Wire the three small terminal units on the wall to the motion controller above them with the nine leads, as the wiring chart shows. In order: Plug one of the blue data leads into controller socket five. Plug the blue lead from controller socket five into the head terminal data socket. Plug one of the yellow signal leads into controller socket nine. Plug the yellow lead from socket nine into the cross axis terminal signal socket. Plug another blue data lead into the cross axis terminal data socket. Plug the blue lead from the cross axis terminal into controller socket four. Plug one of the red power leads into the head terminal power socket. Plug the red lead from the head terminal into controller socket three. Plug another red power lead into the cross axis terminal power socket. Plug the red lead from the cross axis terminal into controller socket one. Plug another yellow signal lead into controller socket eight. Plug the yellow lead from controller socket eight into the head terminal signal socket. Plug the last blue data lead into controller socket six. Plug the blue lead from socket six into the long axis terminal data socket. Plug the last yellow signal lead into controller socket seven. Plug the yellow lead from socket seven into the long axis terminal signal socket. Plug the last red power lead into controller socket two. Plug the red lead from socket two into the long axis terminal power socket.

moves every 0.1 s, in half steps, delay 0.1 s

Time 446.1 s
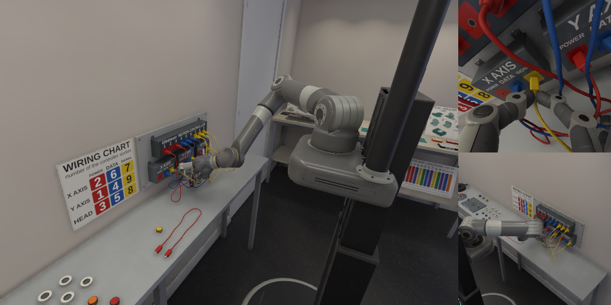C524 R449642506411541519543561566000t500489676i530613666m500511678r470613667e565542533

R480498511i500492505r500493504
R479498512i500492505r500492505
R474498515i500492504r500493504
R469500518i500493504
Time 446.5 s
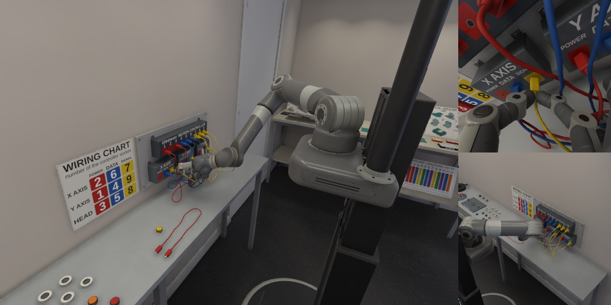C524 R448642506411542519543562566000t500489675i530604672m500512678r470604672e565542533

R464500520i500494503
Ri500496502m500454470r500498501
R466500521503502503500
hold
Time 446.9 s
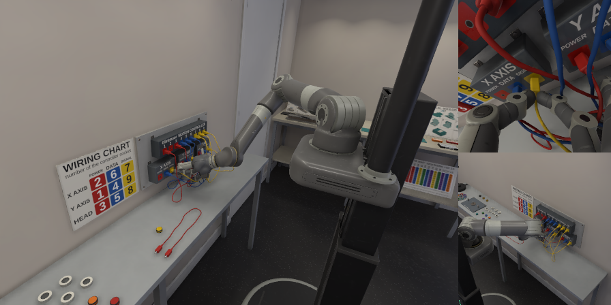C524 R448642506411542518543562566000t500490675i530596676m500512677r470600674e564541533

hold
R476500516
R486500510e492502498
R494500505
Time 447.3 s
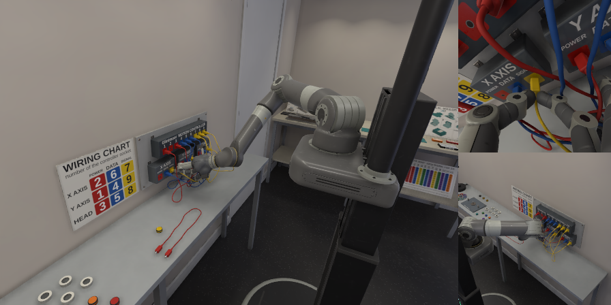C524 R448642506411542519543562566000t500490675i530595676m500512677r470599675e565542533

R499500502t500529483m500454471r500499500
R499500502t500521488i500507496m500465480r500506497
Rt500504497i500517491m500487494r500515491
Rt500492500i500522486m500505500r500519488
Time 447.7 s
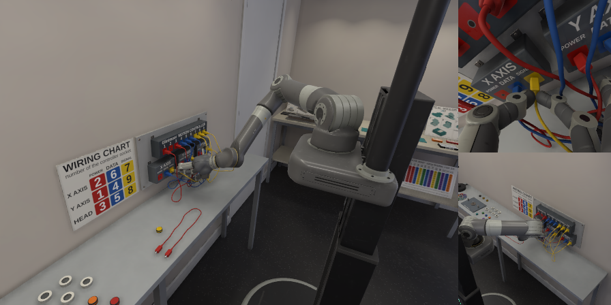C524 R448642506411541520543561566000t500489675i530596676m500512678r470599675e565542533

Rt500490501i500520487m500508501r500516489
Rt500490501i500515489m500509501r500516487
R500500500i500509492r500515487
Rt500498500m500502500r500512489
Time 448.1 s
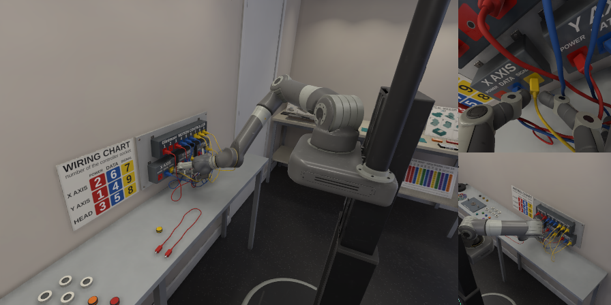C524 R448642506411541520543561566014t500481676i530621661m500518678r470620662e565542533

R503498499i500503497m500499500r500509491
R513492492i500503497
R526482485i500503497r500502498
R538472478501498498500i500503497r500499500
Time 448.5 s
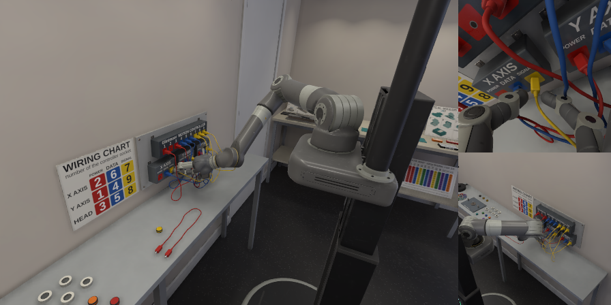C524 R449641506411541520543561566018t500478676i530621660m500519678r470630651e566541533

R546464473499498497500t500499500i500503497m500501500r500498501
R556450467497496495500i500503497r500498502
R564440463497494491500t500498500i500504497m500502500r500499501e533410494
R568436463496490486500t500499500i500507493r500499501e529386480
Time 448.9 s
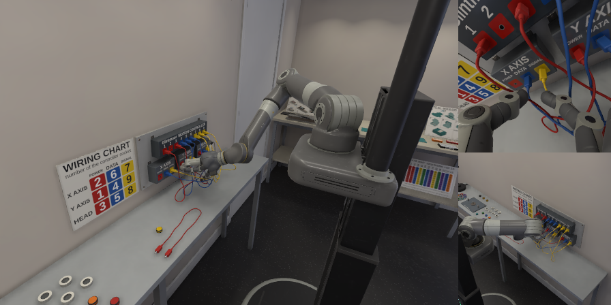C524 R459632499411543518543561567018t500478676i530618662m500520678r470627654e572533534

R567434460496484480500i500509491e537368468
R561432460498478474500i500508493e552362455
R551436464499472470500i500504496r500501499e555368444
R537450470500474473500i500504496r500502499e534384439
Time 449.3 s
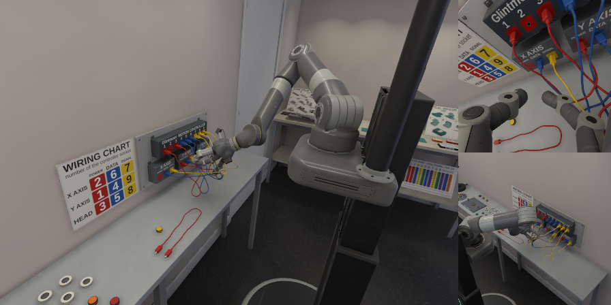C524 R472620492416553508543558569021t500477676i530620661m500521678r470624657e581505527

R524462476501478477500i500501499e512406441
R512480487498488485500r500503498
hold
hold
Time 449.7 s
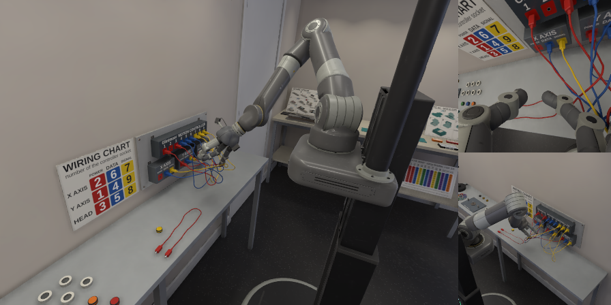C524 R480610485427568494539550577021t500477676i530625657m500521678r470624658e586486516

Rr500503497
hold
R499498502
R491490510r500503496
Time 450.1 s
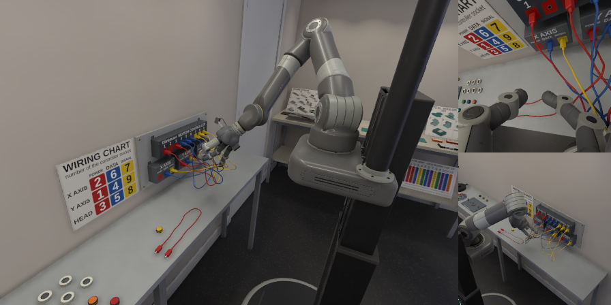C524 R480610485427568493539550577021t500477676i530625657m500521678r470624658e587486516

R479482519
R471472527502504501500r500504495
R466464527501504503500r500507493
R468456523503504505500r500508491
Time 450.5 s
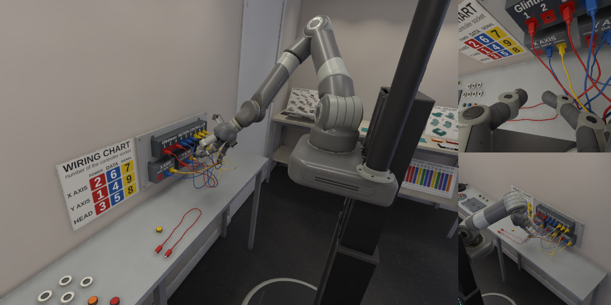C524 R476606489427568494540550577021t500477676i530625657m500521678r470622659e586484514

R474452521504504508500r500506493
R481460515505504506500r500502498
R487474508503502505500
R492486504
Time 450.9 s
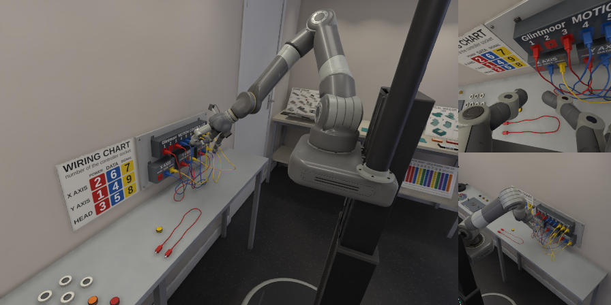C524 R470597493424565497540550577021t500477676i530625657m500521678r470625657e588479510

Rr500502498
hold
hold
Rr500502498
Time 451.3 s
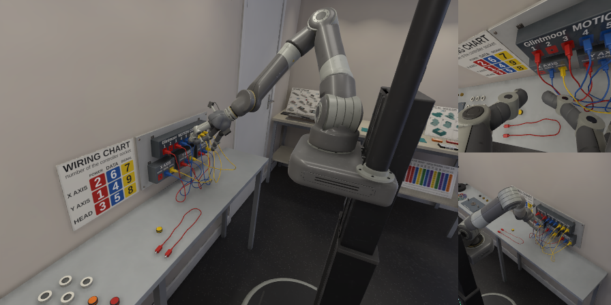C524 R469595494423564498540550577021t500477676i530625657m500521678r470624658e588479510

hold
hold
hold
hold
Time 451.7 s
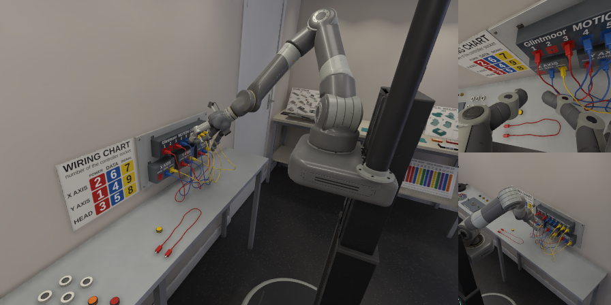C524 R469595494423564498540550577021t500477676i530625657m500521678r470623658e588479510

hold
hold
hold
R499502489501492496500
R498504474505482491500
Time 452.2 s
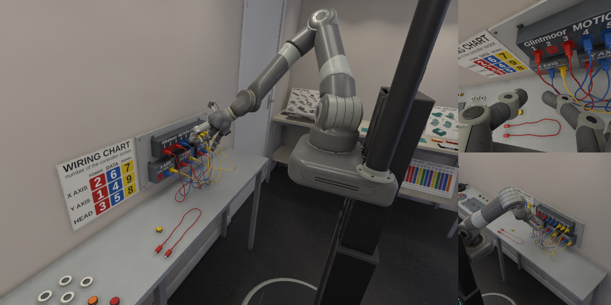C524 R469595494423564498540550577021t500477676i530625657m500521678r470623658e588479510

R496506459506470487500
R496508444509460484500
R495510429514450481500
R490514417517444478500
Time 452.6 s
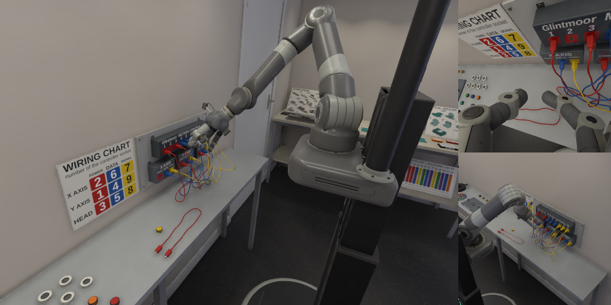C524 R469596485431571485526543587021t500477676i530625657m500521678r470623658e584476508

R486524412518440476500
R481534412520440477500e402502472
R477540418521442479500e398516477
R474546421520444483500e397528481
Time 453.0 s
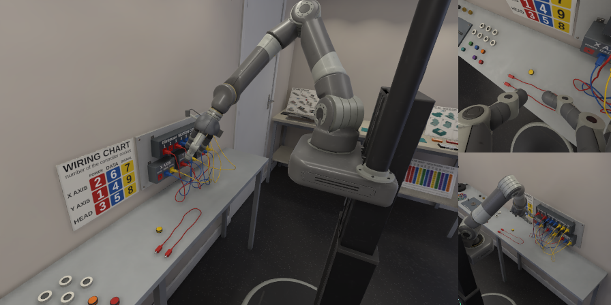C524 R466602465455584470490528595021t500477676i530625657m500521678r470623658e565474502

R473552425519448485500e393534473
R470556428521450486500e391536460
R468558429521450488500
R466562427522450490500
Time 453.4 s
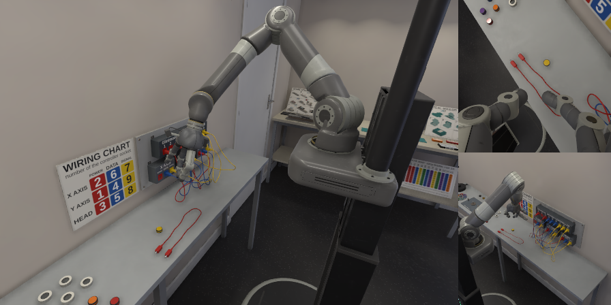C524 R461613450476592469458519589021t500477676i530625657m500521678r470623658e542482496

R469566425524450491500
R467566423525450493500
R468568421526450498500
R469574423525452499500
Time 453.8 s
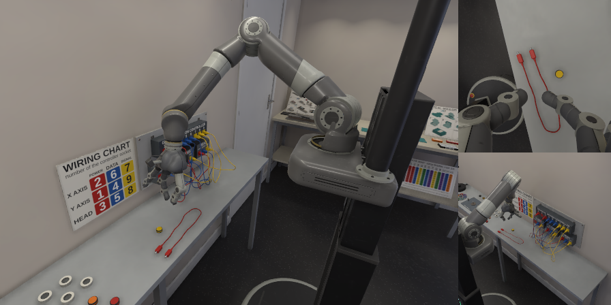C524 R453629432496598481424510564021t500477676i530625657m500521678r470623658e518494481

R472578428525454501500e430562403
R479576447518466503500
R489570469511480504500
R495554488
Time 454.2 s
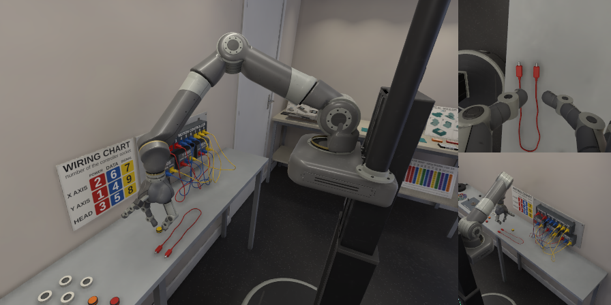C524 R447647418501600498407502536021t500477676i530625657m500521678r470623658e502507461

R499534496
R500516500499500502500
hold
R500500500
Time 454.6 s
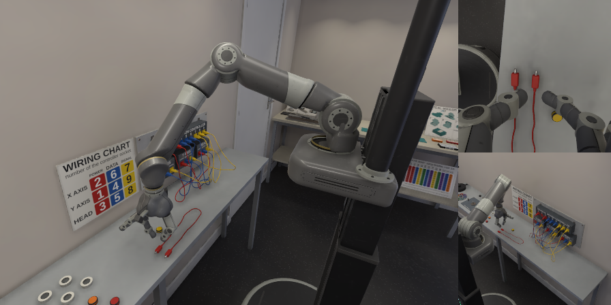C524 R446655416500600500405500532021t500477676i530625657m500521678r470623658e499513457

hold
R499502502m500499500
R499514502
R499530502
R499542502
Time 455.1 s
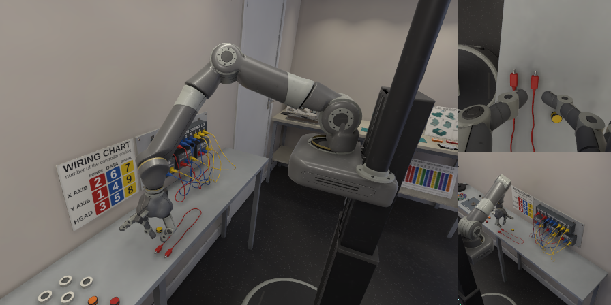C524 R446657416500600500405500532020t500477676i530625657m500521678r470623658e498514457

R500546500
R500536500
R500526500
R500520500
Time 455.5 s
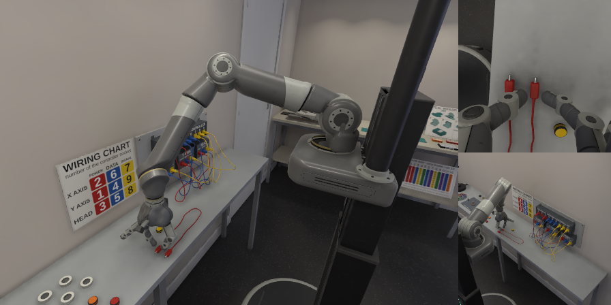C524 R446666416500600500405500532020t500477676i530625657m500520678r470623658e496521455

R500516500t500503500m500496500r500501499
R499508502t500505500m500494500
hold
Rt500505500m500494500
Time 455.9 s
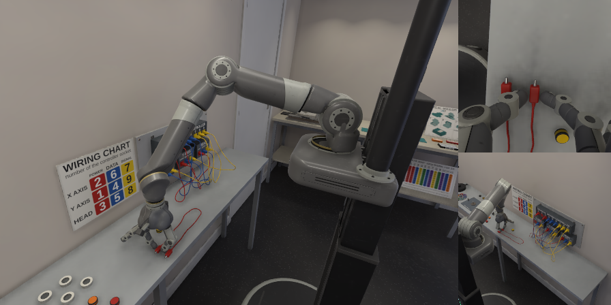C524 R446668416500600500405500533017t500478676i530625657m500518678r470623659e496523455

Rt500502500m500498500
Rt500503499i500499501m500495498
R500508500t500505498i500495504m500491496r500499501
Rt500508497i500493506m500488495r500494505
Ri500493506r500491507
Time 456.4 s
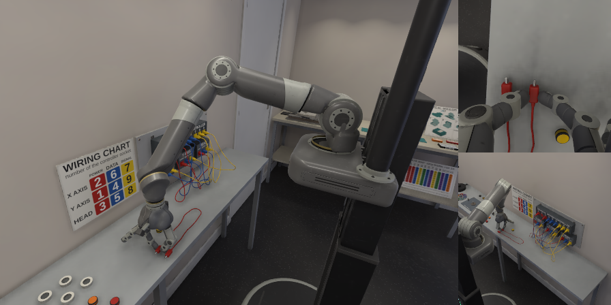C524 R446668416500600500405500533011t500480676i530622659m500515678r470621660e496523455

Ri500492506r500490507
Ri500492506r500492506
R497496501i500492506r500492505
R497484501i500492505r500492505
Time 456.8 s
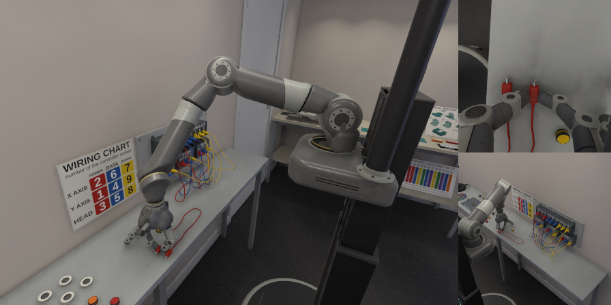C524 R446668416500600500405501533010t500481675i530614666m500514678r470612667e496523455

R499464502i500492505r500494504e509472511
R501444504497502501500r500494503e512464521
R501432517487508500500i500494503e525456556
R501428532473514500500e537462595
